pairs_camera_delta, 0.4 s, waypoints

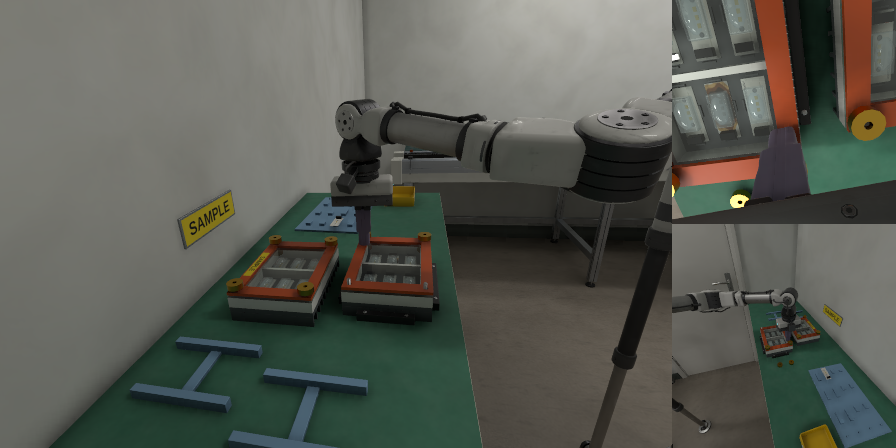R 55 28 692, 7 93 36, -99 2 15, 0. Base. Camera 346, -6 -93 -36

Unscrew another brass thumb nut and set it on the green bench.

position x=+20 y=-7 z=+16 rotation rx=-0.1 ry=+0.0 rz=+0.0 | base forward=+0 left=+0 turn_left=+0.0
